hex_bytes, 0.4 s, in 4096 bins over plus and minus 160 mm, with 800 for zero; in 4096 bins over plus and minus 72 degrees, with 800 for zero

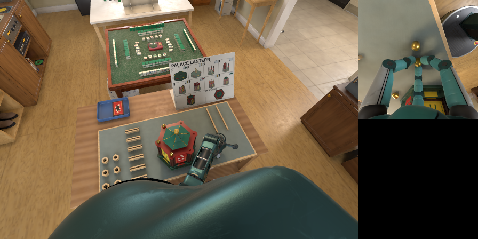R 185 863 347, 0 100 0, -69 0 -72, 14, tips 0 -16 153, 13 7 153, -14 8 153. Base. Head -37 57. Camera 893, 0 84 54, 100 0 0

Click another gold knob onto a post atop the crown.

807805752800800800FF58008597CA7A27D07B885D7C47BC800800800800800
